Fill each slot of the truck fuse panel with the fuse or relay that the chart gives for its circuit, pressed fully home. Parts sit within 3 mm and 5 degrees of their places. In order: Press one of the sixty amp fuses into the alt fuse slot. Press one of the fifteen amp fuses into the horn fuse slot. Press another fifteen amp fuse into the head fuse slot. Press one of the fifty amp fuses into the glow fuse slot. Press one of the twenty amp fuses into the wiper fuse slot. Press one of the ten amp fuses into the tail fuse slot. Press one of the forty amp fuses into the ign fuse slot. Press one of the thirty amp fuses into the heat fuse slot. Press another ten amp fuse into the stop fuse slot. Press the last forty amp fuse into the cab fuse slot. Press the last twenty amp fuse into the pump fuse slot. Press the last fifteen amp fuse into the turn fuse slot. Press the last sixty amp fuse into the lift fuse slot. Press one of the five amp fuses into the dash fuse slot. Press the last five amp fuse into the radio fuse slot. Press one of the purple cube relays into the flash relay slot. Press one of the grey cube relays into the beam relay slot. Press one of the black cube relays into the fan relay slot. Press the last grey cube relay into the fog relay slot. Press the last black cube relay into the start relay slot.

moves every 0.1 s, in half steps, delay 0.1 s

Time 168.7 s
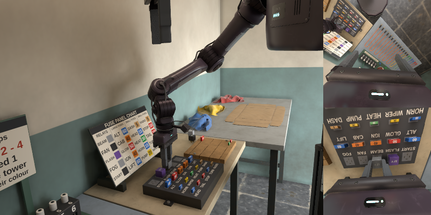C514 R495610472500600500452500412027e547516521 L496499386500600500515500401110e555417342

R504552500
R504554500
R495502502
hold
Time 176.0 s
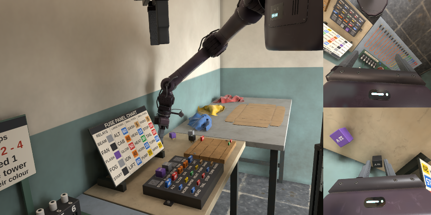C514 R487619556479598498512501401039e557502544 L495500386500600500516500401110e555418342

hold
hold
R503492499
R503470499
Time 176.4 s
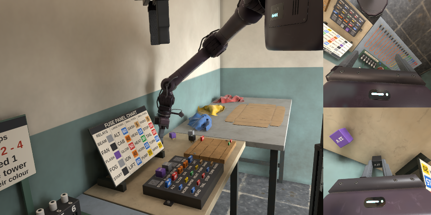C514 R487619556479598498512500401027e557502544 L495499386500600500516500401110e555417342

R504446495e514462528
R511438485e518454534
R516444468
R528458438
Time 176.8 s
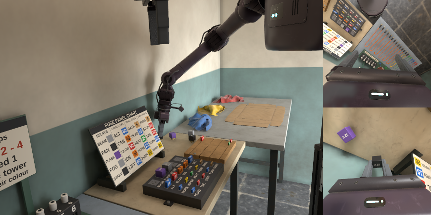C514 R487610555479598498512500401027e561494550 L495500386500600500516500401110e555418342

R535472411
R536486389500504500500
R534494379500512500500
R532498374500524500500
